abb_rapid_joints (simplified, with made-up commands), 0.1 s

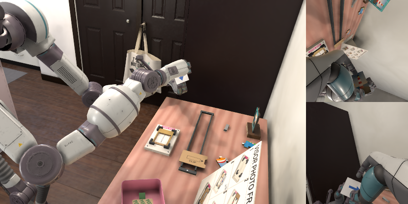R joints 80 18 -55 96 45 -33 58, 789 239 285, 6 84 -54, 87 22 44, 27, tips 21 25 153, 22 91 155, 9 54 93. L joints 52 12 19 76 109 -88 92, 796 280 241, 5 -61 79, -45 69 56, 31, tips 22 -23 153, 22 -93 154, 9 -55 81. Torso joints 473. Base. Camera 878 -798 776, -16 83 -54, 97 22 4
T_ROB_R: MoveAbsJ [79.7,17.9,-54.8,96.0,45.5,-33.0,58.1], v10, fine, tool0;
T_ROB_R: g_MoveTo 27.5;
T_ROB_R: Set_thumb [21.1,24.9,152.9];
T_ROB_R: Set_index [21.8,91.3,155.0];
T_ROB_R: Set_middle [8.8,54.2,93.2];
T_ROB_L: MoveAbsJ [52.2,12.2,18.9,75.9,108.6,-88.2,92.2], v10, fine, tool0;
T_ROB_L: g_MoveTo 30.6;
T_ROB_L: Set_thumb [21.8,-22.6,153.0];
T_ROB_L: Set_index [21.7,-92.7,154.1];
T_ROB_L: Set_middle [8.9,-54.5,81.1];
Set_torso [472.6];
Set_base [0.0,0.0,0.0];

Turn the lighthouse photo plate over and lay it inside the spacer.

T_ROB_R: MoveAbsJ [78.5,16.7,-54.6,95.3,43.3,-32.3,58.4], v80, fine, tool0;
T_ROB_R: g_MoveTo 27.6;
T_ROB_R: Set_thumb [21.2,24.7,152.9];
T_ROB_R: Set_index [21.7,91.2,155.0];
T_ROB_R: Set_middle [8.7,54.2,92.7];
T_ROB_L: g_MoveTo 15.2;
T_ROB_L: Set_thumb [21.2,-25.6,152.1];
T_ROB_L: Set_index [22.0,-89.7,153.7];
T_ROB_L: Set_middle [8.9,-54.5,81.0];
